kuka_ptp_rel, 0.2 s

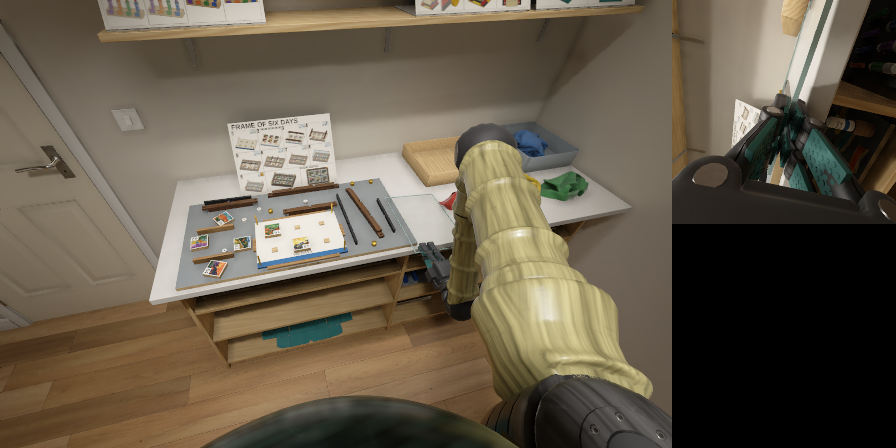R joints 93 35 -12 105 -25 106 -82, 620 -604 868, 98 -20 2, 3 7 -100, 4. Torso joints 799. Base. Head -24 44. Camera 126 -34 1651, 65 -29 -70, -41 -91 0

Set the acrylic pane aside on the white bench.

PTP_REL {A1 -0.61, A2 -0.09, A3 0.36, A4 -0.45, A5 0.18, A6 -0.14, A7 0.10}
GRIP(0.3)
SET_torso({t1 1.5})
